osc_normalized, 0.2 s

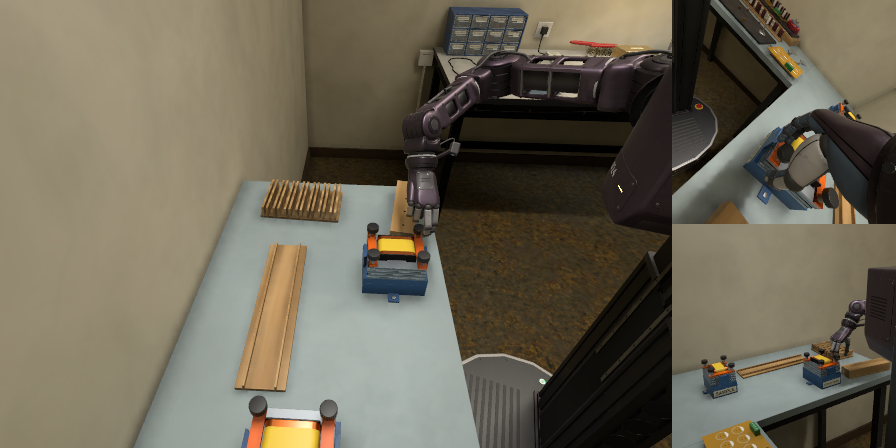R 415 -2 121, 1 0 -100, -38 93 0, 42, tips 12 13 104, 20 65 105, 7 70 106, -9 34 55, -18 33 50. Base. Camera 383 652 662, 25 -71 -66, -94 -34 1

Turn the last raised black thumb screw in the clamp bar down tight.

[0.098, 0.027, -0.003, 0.000, 0.000, 0.000, -0.09, 0.000, 0.000, 0.000, 0.000, 0.000, 0.000, -0.002, -0.007, 0.000, 0.000, 0.000, 0.000, 0.000, 0.000, 0.000, 0.000, 0.000, 0.000]
